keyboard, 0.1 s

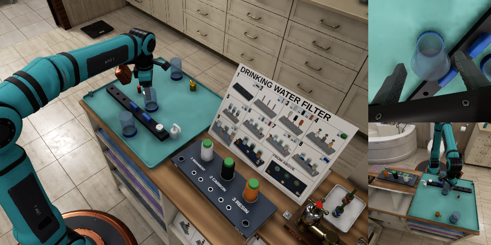R -165 739 851, 0 100 0, 3 0 -100, 73. Camera 844, -2 74 67, 100 3 0

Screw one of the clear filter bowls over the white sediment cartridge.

> a1 f6
